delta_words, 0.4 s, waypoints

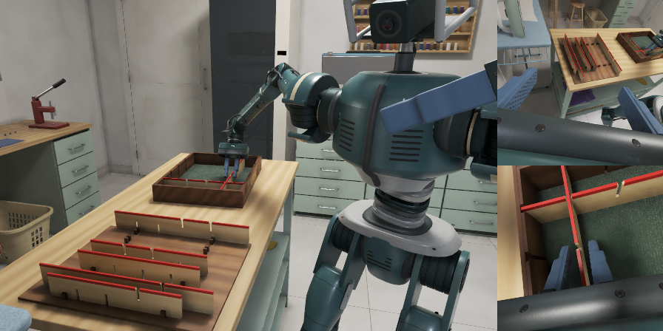R -68 460 1279, -11 79 -61, -98 0 19, 24. L 153 50 315, -68 46 57, 64 0 77, 110. Base. Camera 523, 0 31 95, 100 0 0

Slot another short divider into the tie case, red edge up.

R left 26 up 64 near 57 cw 10 L right 0 B500500500
